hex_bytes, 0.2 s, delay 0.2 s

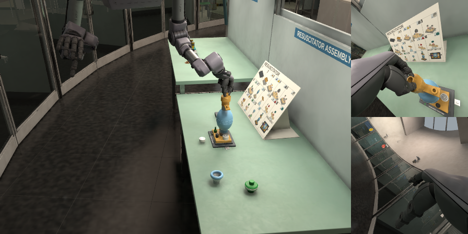R -337 306 988, 0 65 -76, 40 -69 -60, 96, tips 15 -12 123, 26 105 124, 5 106 125, -16 106 122, -40 102 103. L 252 637 1516, 0 100 0, -66 0 -75, 13, tips 16 -31 124, 22 -60 126, 5 -59 125, -12 -43 56, -28 -41 51. Base. Camera 916, -1 45 89, 100 2 0

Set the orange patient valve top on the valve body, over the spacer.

8008008008008008000008008008008008008008008008008008008008008008007FE7FF83B800800800FFF800800800800800800800800800800800800800800800800800800
